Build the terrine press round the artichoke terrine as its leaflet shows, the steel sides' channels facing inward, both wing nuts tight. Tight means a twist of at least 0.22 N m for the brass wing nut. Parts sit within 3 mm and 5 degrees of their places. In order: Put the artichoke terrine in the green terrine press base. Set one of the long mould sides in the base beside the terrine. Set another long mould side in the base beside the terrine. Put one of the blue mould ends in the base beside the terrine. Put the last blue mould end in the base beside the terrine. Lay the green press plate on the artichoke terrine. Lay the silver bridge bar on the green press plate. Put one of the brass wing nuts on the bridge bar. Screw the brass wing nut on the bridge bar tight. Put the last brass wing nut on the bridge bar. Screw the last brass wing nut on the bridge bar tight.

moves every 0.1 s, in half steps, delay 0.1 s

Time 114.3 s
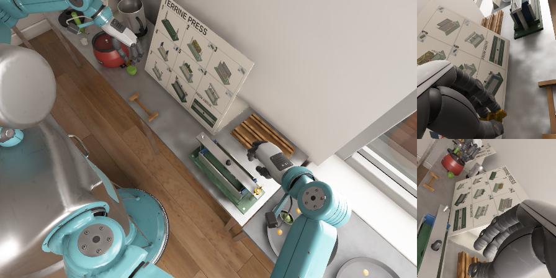C564 R534645305489596525462472588017t515531625i524562626m506563625e517624213 L440655394498600492401499515009t515466624i524443625m506441625e347618410

L591496400499464497500
L591496400499464497500
L588496402499464497500
L588496402499464497500
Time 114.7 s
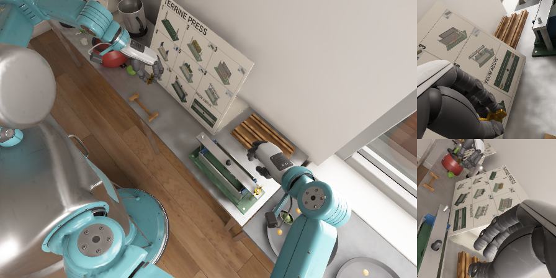C564 R534646305489596525462472588017t515531625i524562626m506563625e517624213 L456654376500600492400499492009t515466624i524443625m506441625e365617414

L588494402500464500500e657476467
L588494402500464500500e655472450
L588496402501466498500e647476431
L589498404501472498500e632484421
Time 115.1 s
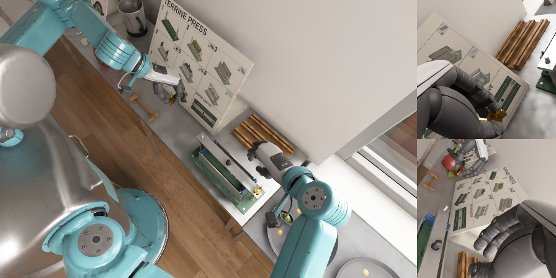C564 R534646305489596525462472588017t515531625i524562626m506563625e517624213 L477653353502600492407499464009t515466624i524443625m506441625e405611404

L589498406499480497500e617488411
L580512418499486497500e593500416
L565526433501492498500e569510428
L540536460500496500500e542518454
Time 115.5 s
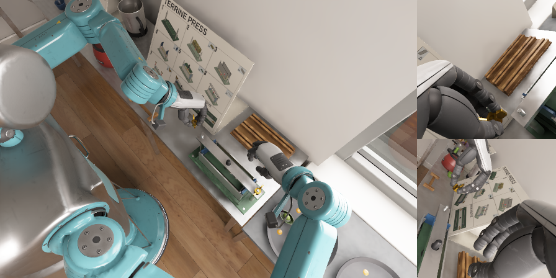C564 R534646305489596525462472588017t515531625i524562626m506563625e517624213 L494655336504600493412500453009t515466624i524443625m506441625e426611387

L517538483e516520482
L503526499
hold
hold
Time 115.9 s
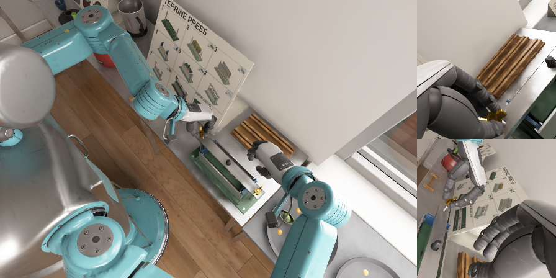C564 R534645305489596525462472588017t515531625i524562626m506563625e517624213 L496661334504600493412500453009t515466624i524443625m506441625e428613384

L502500501
hold
L504502500502500501500
L507506498t500487496m500506497
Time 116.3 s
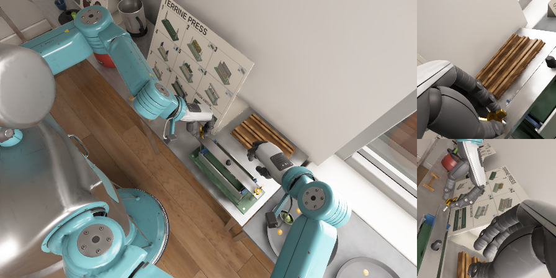C564 R534646305489596525462472588017t515531625i524562626m506563625e517624213 L497661334504600493412500453009t515466624i524443625m506441625e428613384

L504510500502500501500
L502512501
L500510500
L501510498
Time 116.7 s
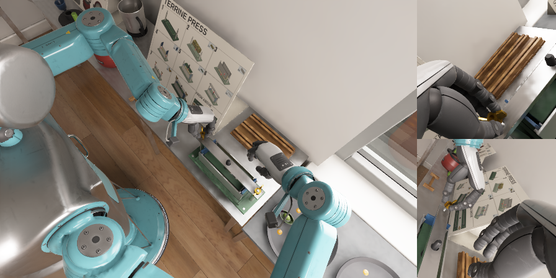C564 R534646305489596525462472588017t515531625i524562626m506563625e517624213 L498663334503600494412500453009t514465624i524443625m507441625e428614384

L499514497
L500514500t501489497i499505499m499505498
Lt501491497i499504499m499504498
hold
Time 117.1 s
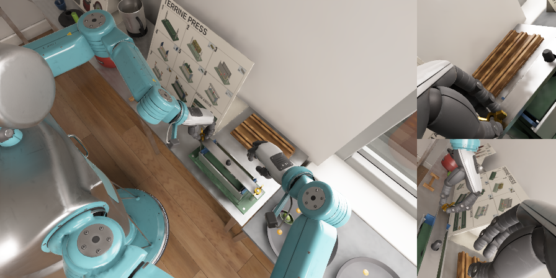C564 R534646305489596525462472588017t515531625i524562626m506563625e517624213 L497665334503600494412500453009t514466624i524443626m506441625e428616384

hold
hold
L500500500500530500500
L500500500500562500500
L499500502500576500500
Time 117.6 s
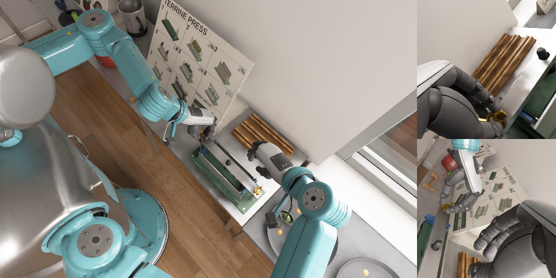C564 R534645305489596525462472588017t515531625i524562626m506563625e517624213 L497665334502600493404500473009t514466624i524443626m506441624e425617387

L502500501500576500500e469506535
L502500501500576500500t500490497i499506498
L502500501498576499500t500491497i499505498
L502500501497576501500
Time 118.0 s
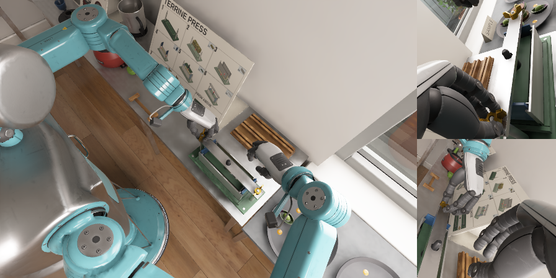C564 R534646305489596525462472588017t515531625i524562626m506563625e517624213 L497665334498600494402500521009t515466624i524443626m506441624e421618392

L502500501500578500500t500489497i499505498
L502500501500578500500t500488496i499506498m500504498
L500500500500572500500t500490498i499505499m500503499
L500500500500546500500t500497499i499502499m500501499
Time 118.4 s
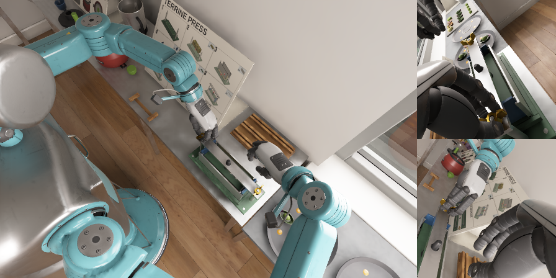C564 R534645305489596525462472588017t515531625i524562626m506563625e517624213 L497665334494600494428500569009t515466624i524443625m506441624e422623391

L500500500501518498500t500501500i500499500m500499500
L500500500501504498500t500501500
Lt499502500i500498500m500498500
Lt499502500i500498500m500497500
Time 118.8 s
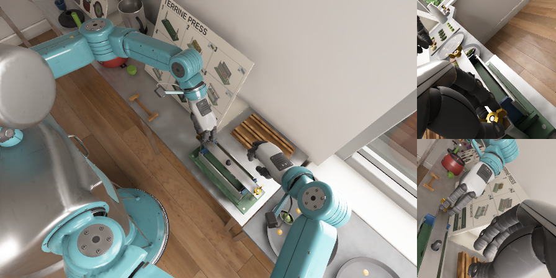C564 R534645305489596525462472588017t515531625i524562626m506563625e517624213 L497665334495600495438501578012t515468625i525441626m506440624e424625389

Lt500506499i500493499m500494500
Lt500510500i500487500m500488501
Lt500510500i499487500m500489501
Lt500507500
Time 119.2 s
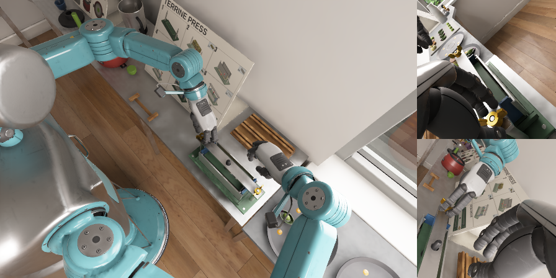C564 R534646305489596525462472588017t515531625i524562626m506563625e517624213 L497665334495600495438500578029t515475624i524431625m506431625e424625389

Lm501497500
Li500499500
hold
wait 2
L515496500
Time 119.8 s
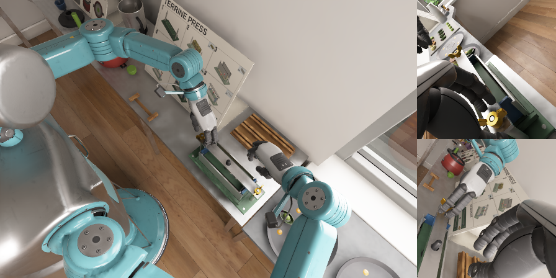C564 R534646305489596525462472588017t515531625i524562626m506563625e517624213 L497665334495600495438500578039t515480624i524426625m507426625e424625389

L529492498
L537492493
L535496488e528482468
L528500479e524474471
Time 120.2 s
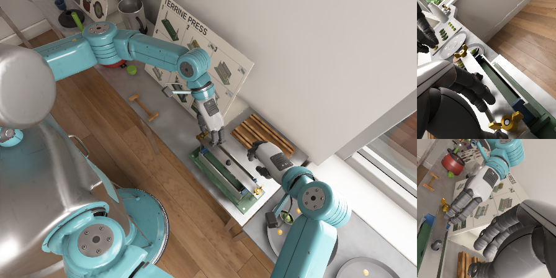C564 R534646305489596525462472588017t515531625i524562626m506563625e517624213 L503664333494600495438500579039t515480624i524426625m507426625e427624385

L518500471e520480476
L506500464500500500500
L491502462
L477502472t501496500
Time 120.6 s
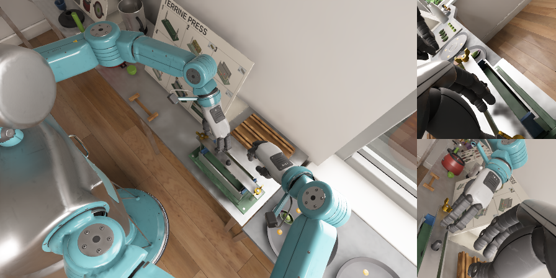C564 R534646305489596525462472588017t515531625i524562626m506563625e517624213 L506664327494600495438500579043t513484624i524426625m507426625e431621380

L464500482t504495500
L459500495t508496501
L461500511t508499501
L471502525t508502501
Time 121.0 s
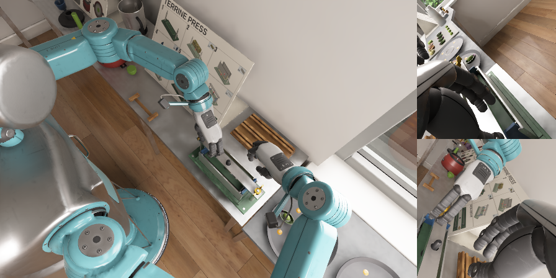C564 R534646305489596525462472588017t515531625i524562626m506563625e517624213 L499664325495600496439500579035t514476624i524426625m507426625e428621385

L483502536
L502502539t502505500
L515502534t500506500
L527502524t498506500
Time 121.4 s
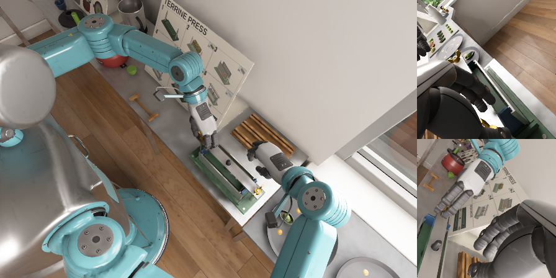C564 R534645305489596525462472588017t515531625i524562626m506563625e517624213 L498664331494600495438500579037t520478624i524426625m507426625e425621388

L536502512t496505500
L536502497t495503500e525492469
L533500483t494501500
L523500470t494499500
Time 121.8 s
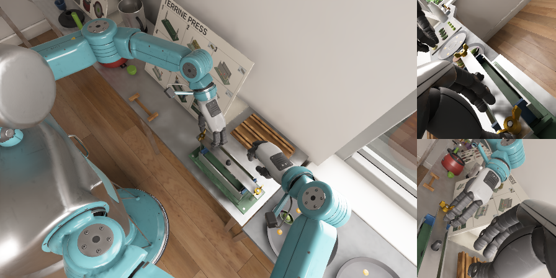C564 R534645305489596525462472588017t515531625i524562626m506563625e517624213 L504664333494600495438500579044t519485625i524426625m507426625e428622384

L508500462t495496500
L493500463t497494500
L478500468t499493500
L468502479t502492500
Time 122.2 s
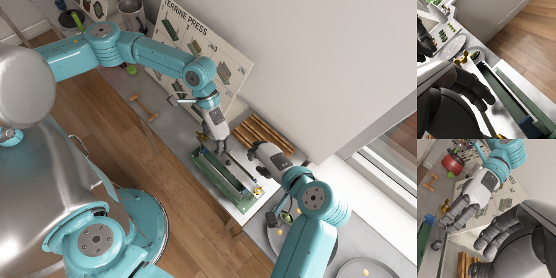C564 R534646305489596525462472588017t515531625i524562626m506563625e517624213 L505664326494600496438500579044t510485624i524426625m507426625e431621380

L461502491t507493500
L458502507t512496500
L465502523t511501500
L479502532t510505501
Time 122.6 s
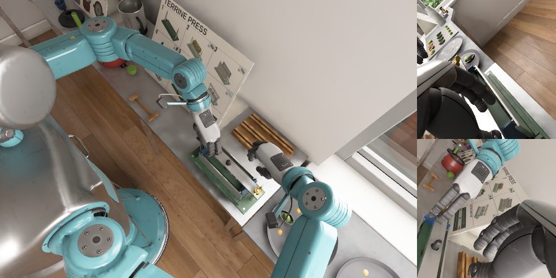C564 R534646305489596525462472588017t515531625i524562626m506563625e517624213 L499664326495600496439500579032t511473623i524426625m507426625e428621384

L495502539t507508501
L511502537t503508501
L525504529t499508501
L533502513t497507501
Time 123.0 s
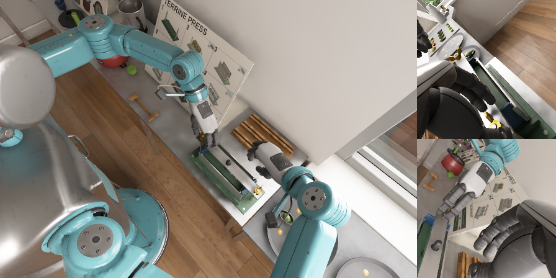C564 R533646305489596525462472588017t515531625i524562626m506563625e517624213 L499665333494600495438500579039t522480624i524426625m507426625e426622387

L537500499t495505501e524492471
L533500483t494502500
L526500472t493499500
L509502465t493496500
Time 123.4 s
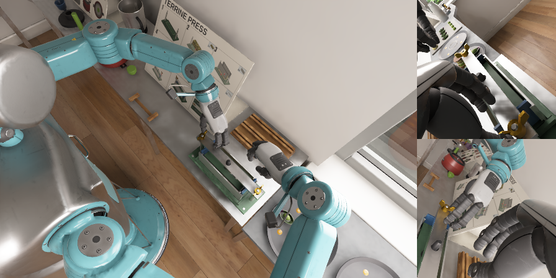C564 R534646305489596525462472588017t515531625i524562626m506563625e517624213 L505665332494600495438500579046t519487625i524426625m507426625e429621383

L496500462t495494500
L481500467t498492500
L469500475t502492499
L461502489t506493500
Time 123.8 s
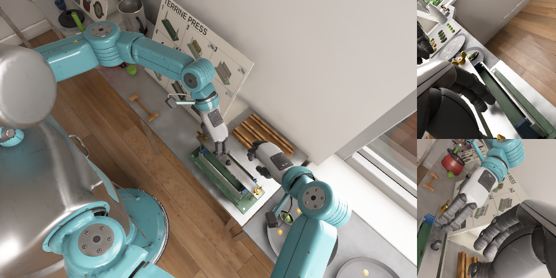C564 R534646305489596525462472588017t515531625i524562626m506563625e517624213 L504665325495600496438500579043t506484624i524426625m507426625e431621380

L458502503t512495500
L466500521t511500501
L475502531t511504501
L492504538t508507501
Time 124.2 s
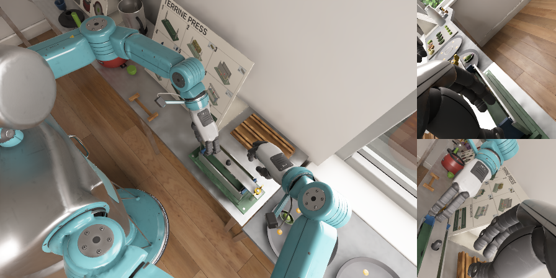C564 R534645304489596525462472588017t515531625i524562626m506563625e517624213 L497665328495600496438500579032t517473623i524426625m507426625e426621387

L507502537t503508501e493498508
L518502526t500508501
L520502514t497507501
L512502507t495505501
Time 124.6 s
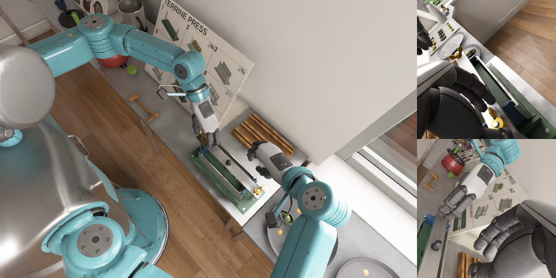C564 R533645305489596525462472588017t515531625i524562626m506563625e517624213 L499665333494600495438500579039t522480624i524426625m507426625e425621388

Lt494503500
Lt494501500
Lt494500500
Lt494499500
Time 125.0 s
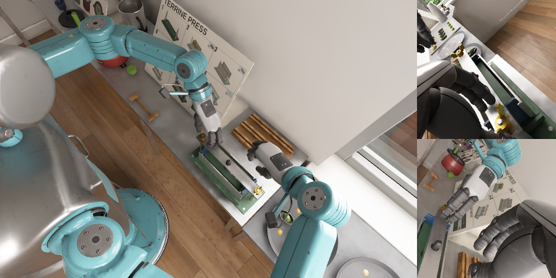C564 R534646305489596525462472588017t515531625i524562626m506563625e517624213 L500665333494600495438500578043t518484625i524426625m507426625e426621387

L504500500t495499499
L511498500t496498499
L513498499
L513500499t497497499
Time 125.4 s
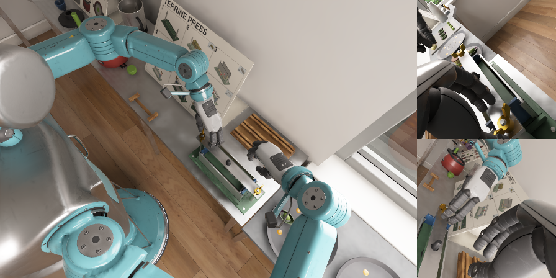C564 R534645305489596525462472588017t515531625i524562626m506563625e517624213 L501665333494600495438500578043t515484624i524426625m507426625e426621386

L512500496
L512500496501500498500t496496499
L512500496t496495500
L511500494t496493500
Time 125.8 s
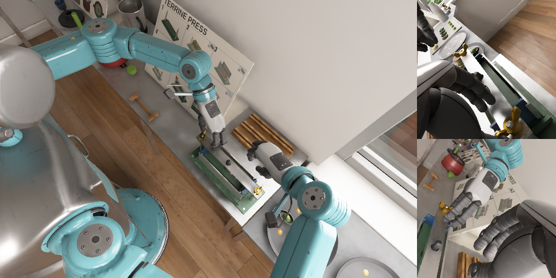C564 R533645305489596525462472588017t515531625i524562626m506563625e517624213 L504665333494600495438500578044t516485624i524426625m507426625e428622384

L512498492t496492499
L513500490t496490499
L511500489t496488499
L510500487t496486498
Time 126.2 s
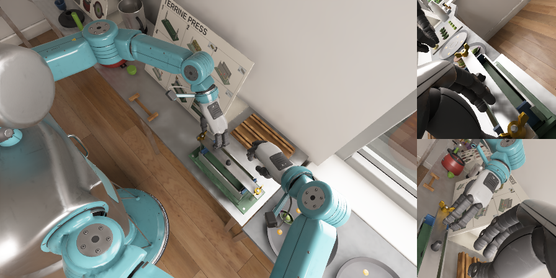C564 R533645305489596525462472588017t515531625i524562626m506563625e517624213 L505665332494600496438500578047t516488625i524426625m507426625e429621382

L510500485t496484498
L509500482t496481498
L505500481t496478497
L504500480t497476497
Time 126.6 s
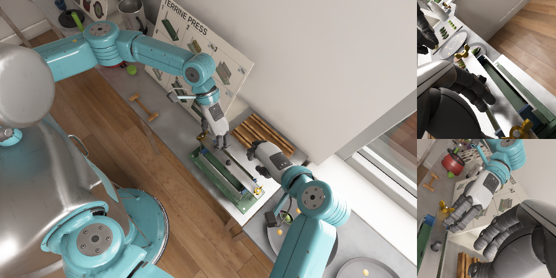C564 R533645305489596525462472588017t515531625i524562626m506563625e517624213 L506665331494600496437499578050t514491625i524426625m507426625e430621381

L504500478t498474496
L503500475t500472496
L501500475t501469495
L500500474t503467495
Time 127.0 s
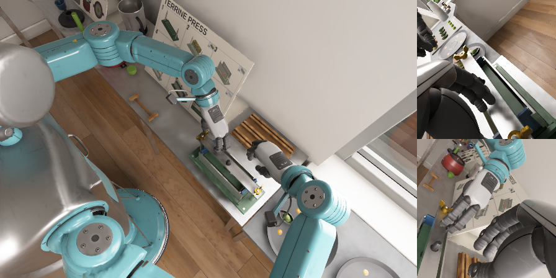C564 R533645305489596525462473588017t515531625i524562626m506563625e517624213 L505665329494600497437499578051t510492624i524426625m507426625e431621381

L504500500500500500500t505465494
L506500500t508463494
Lt507464493
Lt505466492
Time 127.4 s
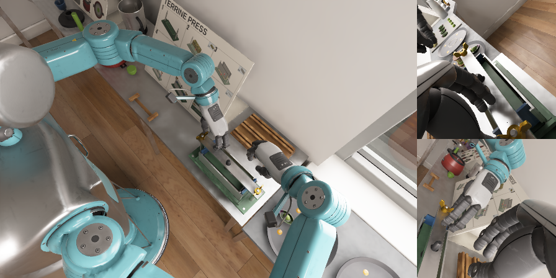C564 R533645305489596525462472588017t515531625i524562626m506563625e517624213 L505665331494600498437498577044t513485625i524426625m507426625e430621381

hold
Lt505466491
R507498483498504499500 L501498487t505466491
R512494459492508499500 L495494496
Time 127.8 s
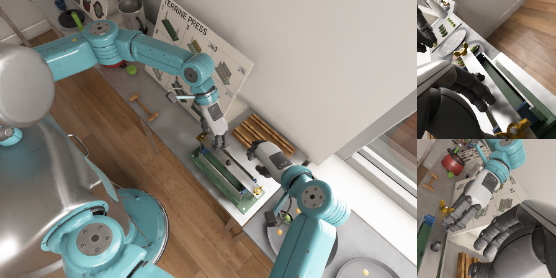C564 R533645305489596525462473588017t515531625i524562626m506563625e517624213 L505665332494600498437498578042t514483624i524426625m507426625e430621381

R519486430484514496500 L491478496t505468491
R527480405479520494500 L492450493498498499500
R529478393475524492500 L478428496499488497500
R527478394475524492500 L447428509501470496500t504484495e450442556
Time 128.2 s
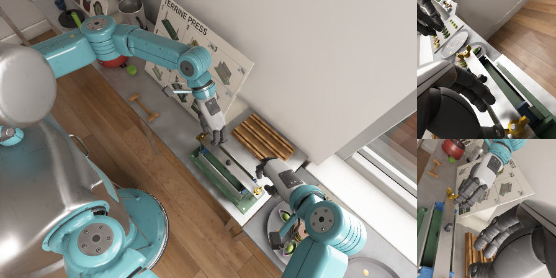C564 R539642285496599512475487596017t515531625i524562626m506563625e510617203 L502657332495600497435499576014t518455618i524426625m507426625e427617385

R523482414479520494500 L418444532503454497500t498518505
R515486441484514496500 L403448539503448497500t497526507
R510492463490508498500 L407454534501450498500t497523505
L419458530501454498500
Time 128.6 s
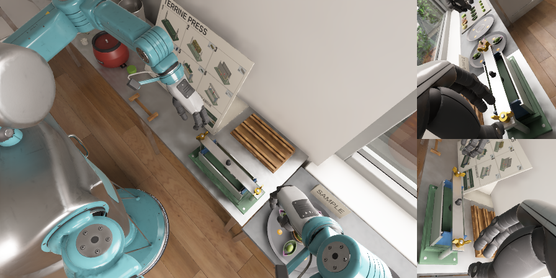C564 R543639272500600501485499599017t515531625i524562626m506563625e505614198 L486647338499600498415500552032t516472623i524426625m507426625e414607397

L438468525503464499500
L457476517502474501500e461468512
L475486509500486500500e476480506
L490496505500494500500e488492504
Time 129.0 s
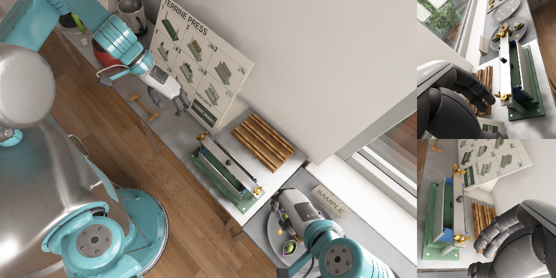C564 R543639271500600500485500599017t515531625i524562626m506563625e505614198 L474641343501600499405501530039t515480624i524426625m507426625e400598403

R500500500 L497500501
hold
hold
hold
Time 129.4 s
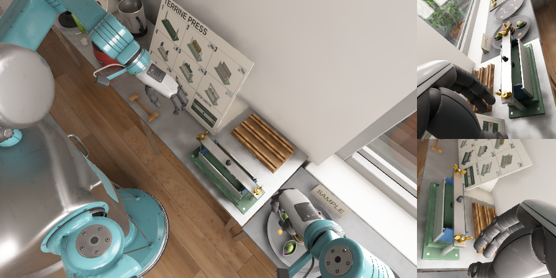C564 R543639271500600500485500599017t515531625i524562626m506563625e505613198 L473641343501600499404501529039t515480624i524426625m507426625e399597404

hold
hold
hold
hold
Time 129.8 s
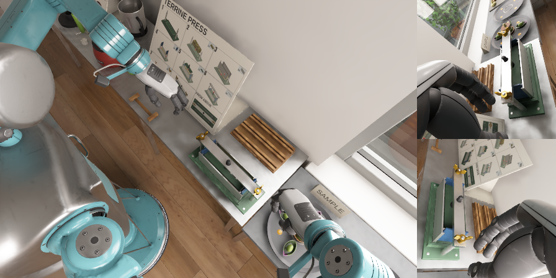C564 R543639271500600500485500599017t515531625i524562626m506563625e505613198 L473640343501600499404501529039t515480624i524426625m507426625e399597404

hold
hold
hold
hold
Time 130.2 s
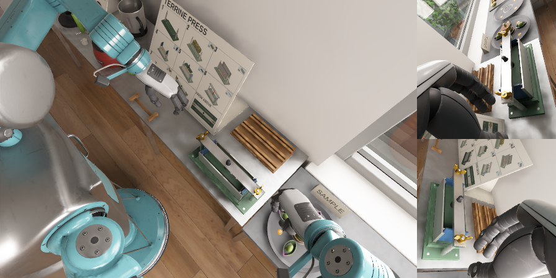C564 R543639271500600500485500599017t515531625i524562626m506563625e505613198 L473640343501600499404501529039t515480624i524426625m507426625e399597404

done
